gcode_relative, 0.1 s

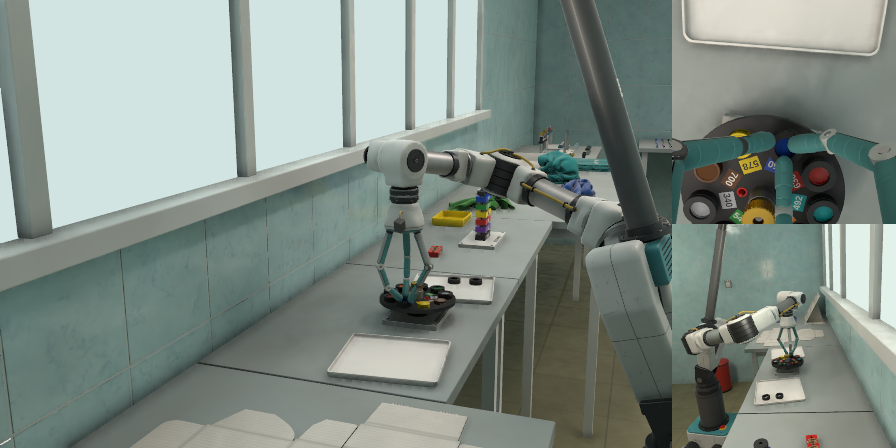R 553 -25 889, -1 0 -100, 98 -18 -1, 12, tips 0 -15 198, 9 6 197, -10 6 197. Base. Camera -79 1295 1361, 51 -84 -21, -86 -51 -2

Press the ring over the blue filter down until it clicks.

G91 G1 X-0.6 Y-0.4 Z1.5 A0.0 B0.0 C0.0 S28.4
M100 (index) 1.5 1.6 0.6
M100 (middle) -1.5 1.0 1.2
